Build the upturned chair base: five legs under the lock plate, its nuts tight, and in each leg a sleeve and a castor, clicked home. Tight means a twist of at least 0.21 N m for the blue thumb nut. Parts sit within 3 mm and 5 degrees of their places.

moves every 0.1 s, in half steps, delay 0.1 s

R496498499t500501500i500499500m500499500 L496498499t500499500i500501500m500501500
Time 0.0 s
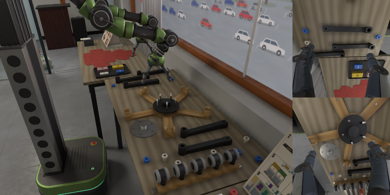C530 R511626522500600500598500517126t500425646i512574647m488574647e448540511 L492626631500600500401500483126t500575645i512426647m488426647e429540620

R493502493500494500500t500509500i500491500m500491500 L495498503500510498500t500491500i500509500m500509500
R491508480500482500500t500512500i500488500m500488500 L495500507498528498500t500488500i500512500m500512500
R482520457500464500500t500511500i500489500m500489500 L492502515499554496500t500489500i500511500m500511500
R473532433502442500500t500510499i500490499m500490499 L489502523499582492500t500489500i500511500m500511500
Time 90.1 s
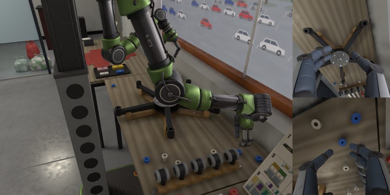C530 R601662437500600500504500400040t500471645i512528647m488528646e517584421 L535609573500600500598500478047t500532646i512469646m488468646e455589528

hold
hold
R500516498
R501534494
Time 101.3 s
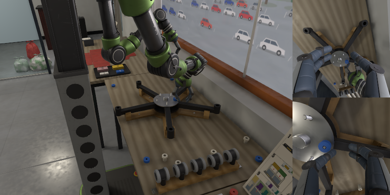C530 R548658521501600498600499498030t500479644i512527646m488527647e514578456 L535609573500600500598500478047t500532646i512469646m488468646e455589528

R472500540t500490502
R490498553t500490502
R511500548t500496501
R527500536
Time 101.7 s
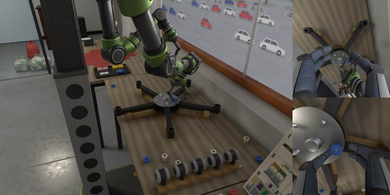C530 R542658526501600497600499499042t500468646i512527646m488527647e513577459 L534609573500600500598500478047t500532646i512469646m488468646e455589528

R538498518t500502500
R545498497t500504500
R540496476t500506499
R528498458t500507499
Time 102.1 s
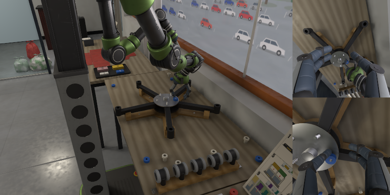C530 R548658531501600498600499499044t500466647i512527646m488527647e518572466 L534609574500600500598500478047t500532646i512469646m488468646e455589528

R506500444t500507499
R482502443t500503499
R462502458t500499500
R451502479t500497500
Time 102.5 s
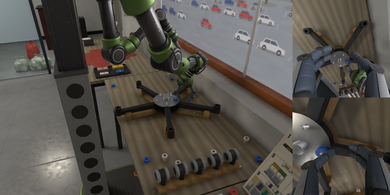C530 R552658524501600498600499498033t500477645i512527646m488527647e517575460 L535609574500600500598500478047t500532646i512469646m488468646e455589528

R449502503t500495501
R454502522t500492502
R468500538t500490502
R484498552t500488502
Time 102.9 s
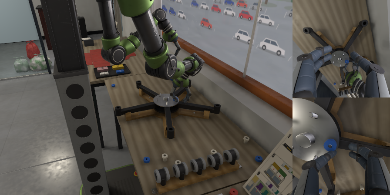C530 R545658521501600497600499499030t500479644i512527646m488527647e512578456 L535609573500600500598500478047t500532646i512469646m488468646e455589528

R508496554
R524498542
R537498522t500502500
R544498500t500504500
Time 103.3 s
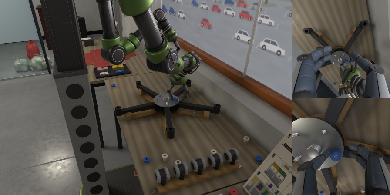C530 R544658530501600497600499499043t500467646i512527646m488527647e515574463 L534609574500600500598500478047t500532646i512469646m488468646e455589528

R540498478t500505500
R530498460t500505500
R510500447t500506500
R484502443t500502500
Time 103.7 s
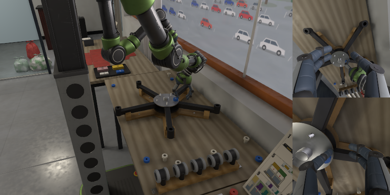C530 R552658529502600498600498498038t500471646i512527646m488527647e520571465 L534609574500600500598500478047t500532646i512469646m488468646e455589528

R464502454
R451502475t500497500
R451502487t500495501
R461502490t500492502
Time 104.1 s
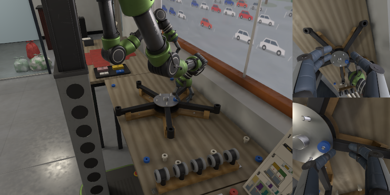C530 R549658521502600498600498498031t500479644i512527646m488527647e515577457 L535609573500600500598500478047t500532646i512469646m488468646e455589528

R467498503t500491502
R464496525t500493501
R466496535t500499500
R478496527
